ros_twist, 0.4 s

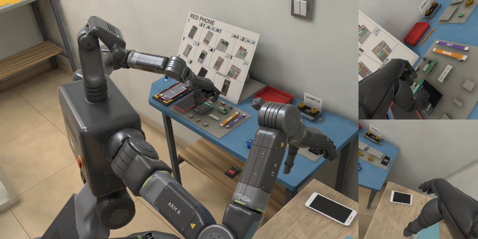R 430 -425 247, 0 0 -100, 100 0 0, 96, tips 15 -12 123, 21 106 124, 4 106 125, -13 107 122, -28 104 102. L 493 218 34, 3 -1 -100, -98 18 -3, 20, tips 17 -23 106, 17 -71 107, 6 -44 74, -10 -40 66, -21 -39 60. Base. Camera -128 -988 993, 30 74 -60, 88 -45 -12

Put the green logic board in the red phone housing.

right_twist: {linear: {x: 0.001, y: -0.001, z: -0.001}, angular: {x: 0.00, y: 0.00, z: 0.00}}
right_gripper: {position: 0.096}
right_thumb: {thumb_x: 0.000, thumb_y: 0.000, thumb_z: 0.000}
right_index: {index_x: 0.000, index_y: 0.000, index_z: 0.000}
right_middle: {middle_x: 0.000, middle_y: 0.000, middle_z: 0.000}
right_ring: {ring_x: 0.000, ring_y: 0.000, ring_z: 0.000}
right_little: {little_x: 0.000, little_y: 0.000, little_z: 0.000}
left_twist: {linear: {x: 0.063, y: -0.079, z: -0.016}, angular: {x: -0.01, y: 0.04, z: 0.69}}
left_gripper: {position: 0.019}
left_thumb: {thumb_x: 0.000, thumb_y: 0.000, thumb_z: 0.000}
left_index: {index_x: 0.000, index_y: 0.000, index_z: 0.000}
left_middle: {middle_x: 0.000, middle_y: 0.000, middle_z: 0.000}
left_ring: {ring_x: 0.000, ring_y: 0.000, ring_z: 0.000}
left_little: {little_x: 0.000, little_y: 0.000, little_z: 0.000}
cmd_vel: {linear: {x: 0.000, y: 0.000}, angular: {z: 0.000}}
